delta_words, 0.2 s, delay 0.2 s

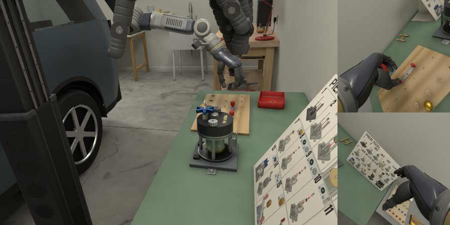R 2 40 252, 0 100 0, 100 0 -8, 96, tips 15 -12 123, 21 106 124, 4 106 125, -13 107 122, -28 104 102. L 208 319 909, 2 100 -2, -81 3 59, 28, tips 15 -25 125, 24 -68 125, 6 -68 125, -10 -40 66, -21 -39 60. Base. Camera 1288, -3 42 91, 100 8 0

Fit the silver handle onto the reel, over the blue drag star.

R right 0 L right 22 down 44 away 27 ccw 15 open 1t500500500i500499500m500500500l500500500
